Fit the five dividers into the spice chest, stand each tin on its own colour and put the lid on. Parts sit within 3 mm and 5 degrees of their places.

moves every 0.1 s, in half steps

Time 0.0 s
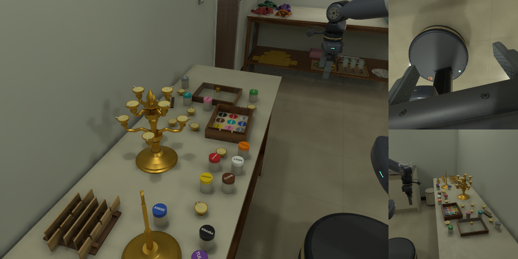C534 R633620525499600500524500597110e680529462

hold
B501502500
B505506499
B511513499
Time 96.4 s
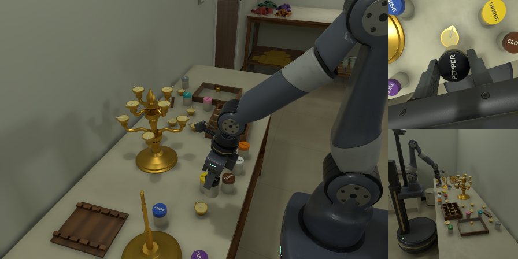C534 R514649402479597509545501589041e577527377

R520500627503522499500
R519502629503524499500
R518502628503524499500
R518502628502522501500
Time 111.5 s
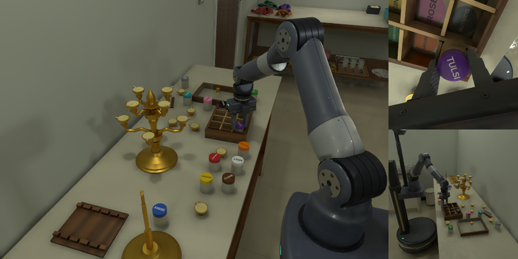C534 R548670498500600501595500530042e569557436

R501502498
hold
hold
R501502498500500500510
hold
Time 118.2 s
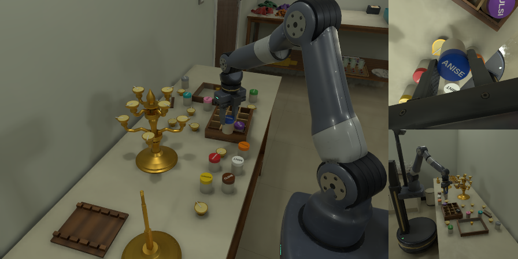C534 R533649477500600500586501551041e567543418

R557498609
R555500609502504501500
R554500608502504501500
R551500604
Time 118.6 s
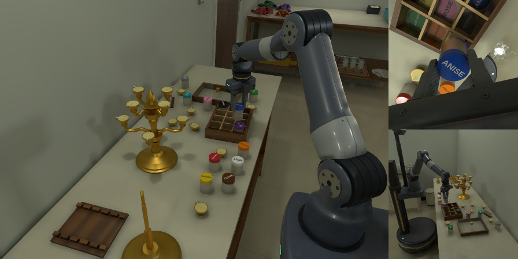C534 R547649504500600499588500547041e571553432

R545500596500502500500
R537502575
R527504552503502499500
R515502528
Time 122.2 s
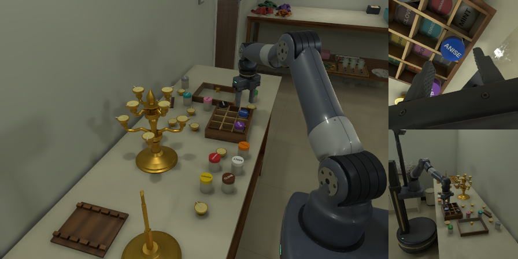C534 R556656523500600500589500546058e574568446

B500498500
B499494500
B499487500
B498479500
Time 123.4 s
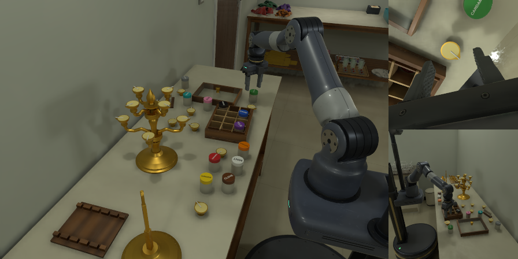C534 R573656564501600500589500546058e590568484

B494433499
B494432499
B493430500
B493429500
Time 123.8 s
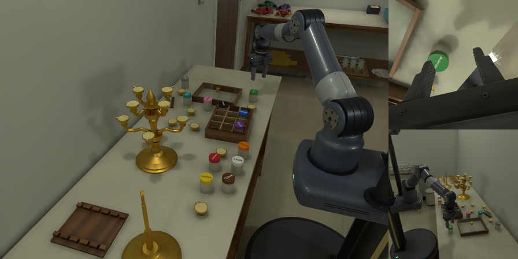C534 R585656593500600500589500546058e601568512

R501498498 B493429500
B494428500
B494431500
R499498497 B494432500
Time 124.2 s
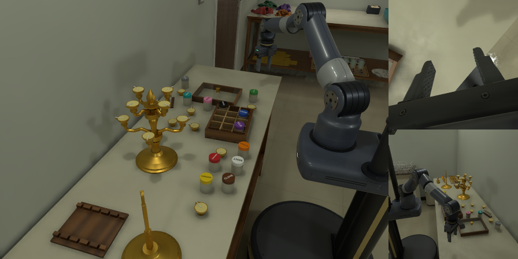C534 R596656621500600500589500546058e613568541

B494435500
B494439500
B494443500
B495447500
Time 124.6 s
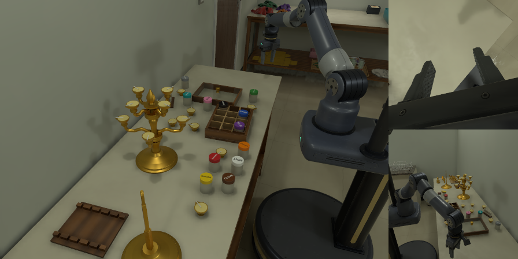C534 R607656646500600500589500546058e624568566

B496451500
B496457499
B496463499
B497470500
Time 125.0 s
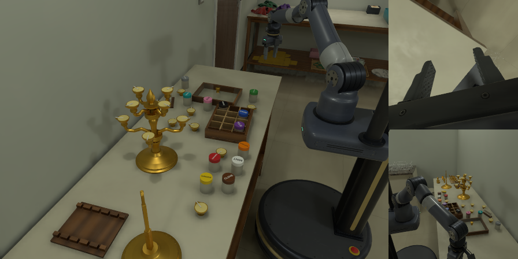C534 R614656663500600500589500546058e631567584

B498477501
B499483500
B499490500
hold
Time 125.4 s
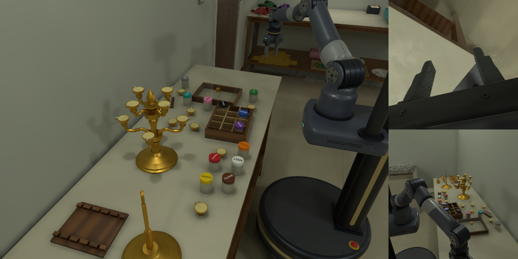C534 R616656669500600500589500546058e634567591

hold
hold
hold
R476500490
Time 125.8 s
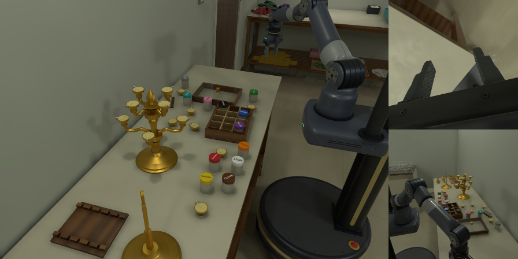C534 R616656668500600500589500546058e634568591

R448500479504498501500
R416502468506494502500
R393502459509490506500
R382504457510488506500
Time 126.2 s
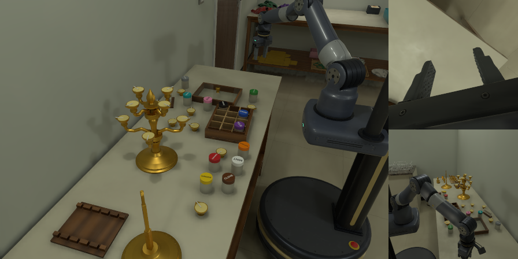C534 R599657663498600504587500550058e626565587

R380502456512488507500
R377502457513488510500
R378502455513486512500
R380504456513486510500
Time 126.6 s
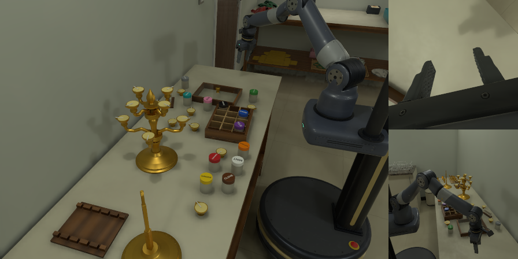C534 R572658653491599513582500558058e615563580

R377502457513486510500
R378502455511486511500
R380502456511486511500
R378502455513484512500
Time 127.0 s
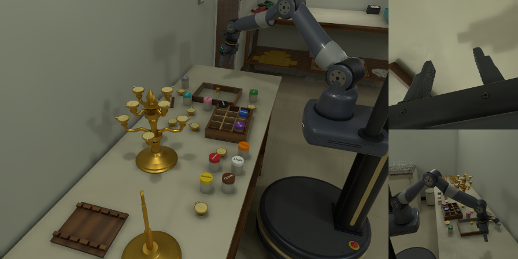C534 R541658643482596521574499567058e604565574

R378502455512484513500
R378502455510486513500
R380502456510486513500
R380502456510486513500
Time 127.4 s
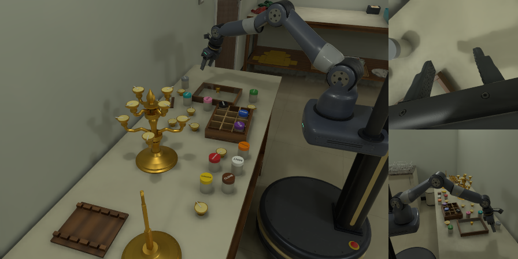C534 R514659633471592526566500575058e593571569

R380504456508488512500
R389506460507490509500
R405510464506492507500
R433512473504496506500
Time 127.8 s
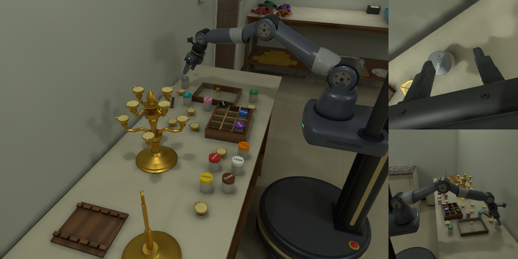C534 R493661626464589528561500579058e581584564

R461514484
R483508493
hold
hold
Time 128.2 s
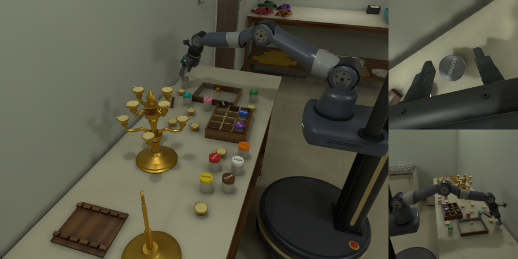C534 R487663624463588528561500579058e578590563

hold
hold
hold
R502498501
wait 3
R502502490
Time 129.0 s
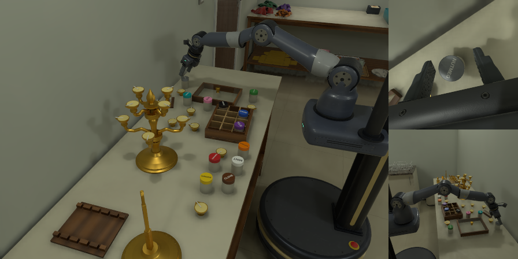C534 R487663624463588528561500579058e578590564

R501506481
R500518485
R500530494
R503534499
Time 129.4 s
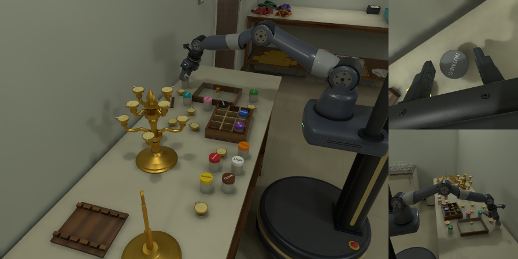C534 R487668621463588528561500579058e578590563

R503524499500498500476
R503512499
hold
hold
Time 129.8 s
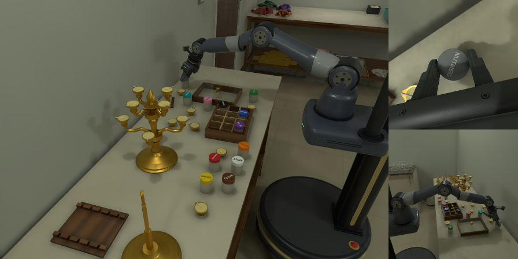C534 R487671621463588528560500580042e577591563

hold
hold
R500494500500500500491
R501474498
R504450495
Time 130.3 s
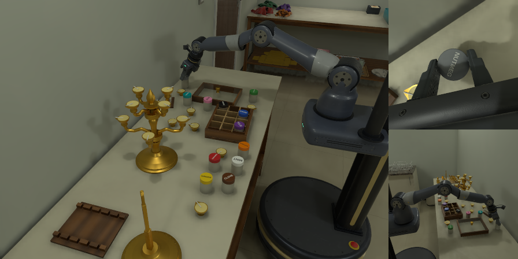C534 R487668621463588528560500580041e578591563

R515422480500504500500
R526408461500506500500
R541418435500510500500
R554442414500512500500
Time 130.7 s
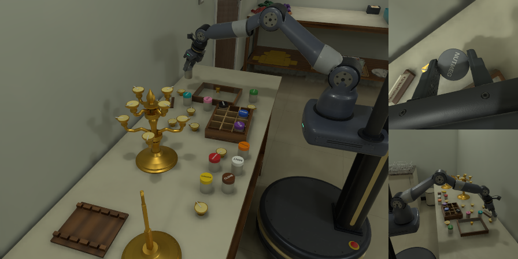C534 R494651610464588530565500576041e583572556

R559466401500514500500
R564484399500516500500
R565494397501518498500
R564498399501516498500
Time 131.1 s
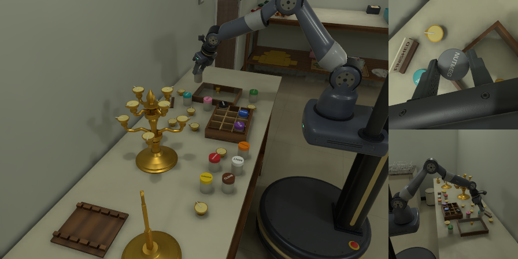C534 R507647588468588535573500568041e592553542

R565500397500516500500
R566498395498516499500
R563498396498516499500
R563500398500516500500
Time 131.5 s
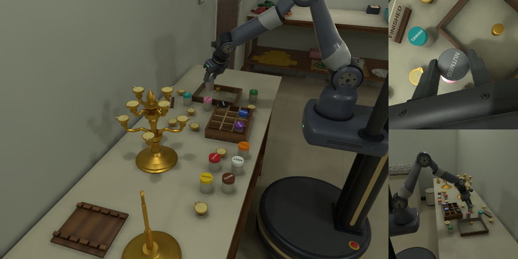C534 R521647565472588538581500559041e600543530

R565500397500516500500
R565498397500518500500
R565498397500518500500
R563500396498516499500
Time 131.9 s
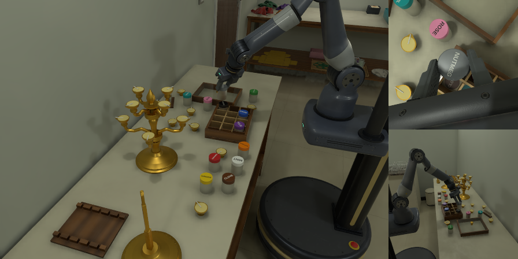C534 R535647542477588541587500549041e608537519

R564500394498516499500
R561500397500514500500
R557500407500510500500
R550502419498508499500
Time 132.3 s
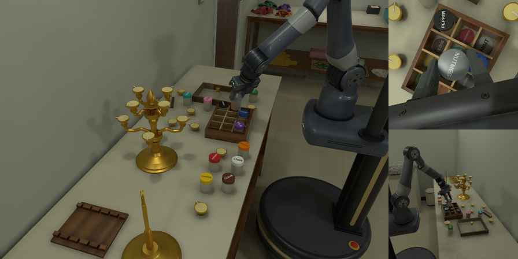C534 R548648520480588543591500541041e615534509

R535504441
R523504460
R512502481
hold
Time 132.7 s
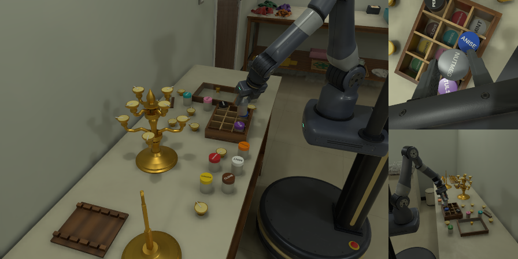C534 R552648513481588543592500539041e617534505

hold
R499500502500502500500
hold
hold
hold
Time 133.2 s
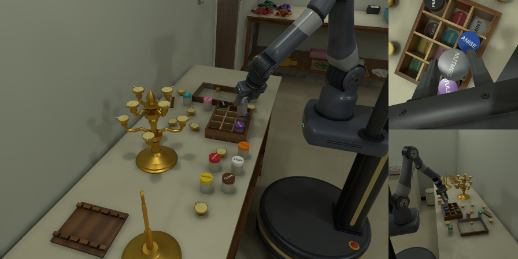C534 R552649513482588543592500538041e616534505

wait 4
R501510496
R504522491498498499500
R504534491
R501542496
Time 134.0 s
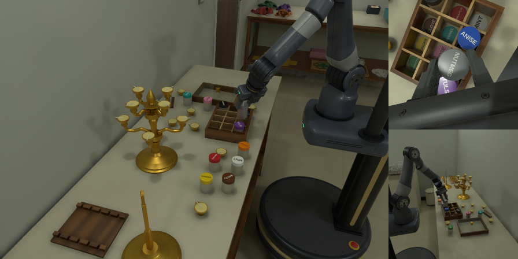C534 R552653511482589542592500539041e613536504

R500550500499500502500
R499552502
R502548501
R502540501
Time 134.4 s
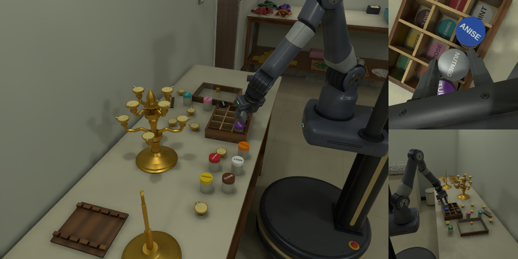C534 R552664511482589542592501539041e605540501

R502528501
R502514501
R502506501
hold
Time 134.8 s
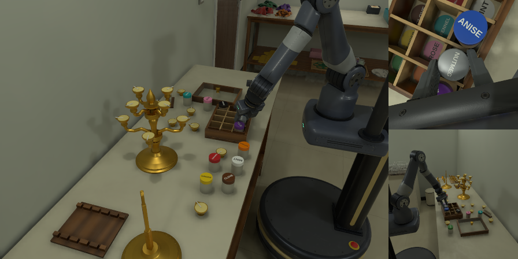C534 R552668511482589542592500539041e602543500

hold
R501502503500500500510
hold
hold
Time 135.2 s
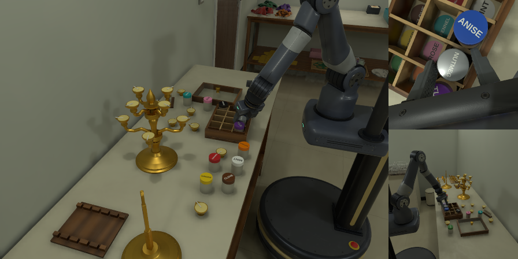C534 R552669511482589543592500539051e602543500

hold
R503486499
R501464496
R498454478494488498500
